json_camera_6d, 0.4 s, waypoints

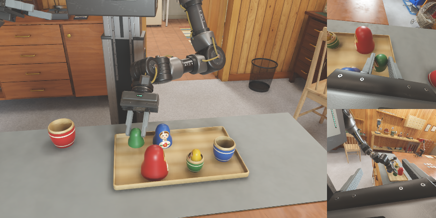R -384 -299 801, 98 20 2, -1 15 -99, 110. L -81 68 763, -11 93 -35, -99 -8 9, 35. Camera 1292, 2 -84 -54
{"right": {"position": [-0.384, -0.299, 0.801], "rotation": [0.204, -0.967, -0.152, -0.007, 0.154, -0.988], "gripper": 0.110}, "left": {"position": [-0.081, 0.068, 0.763], "rotation": [-0.054, -0.355, -0.933, -0.993, -0.080, 0.087], "gripper": 0.035}}

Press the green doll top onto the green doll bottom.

{"right": {"position": [-0.383, -0.299, 0.801], "rotation": [0.204, -0.967, -0.152, -0.006, 0.154, -0.988], "gripper": 0.110}, "left": {"position": [-0.015, 0.041, 0.712], "rotation": [-0.006, -0.352, -0.936, -0.999, -0.036, 0.020], "gripper": 0.025}}
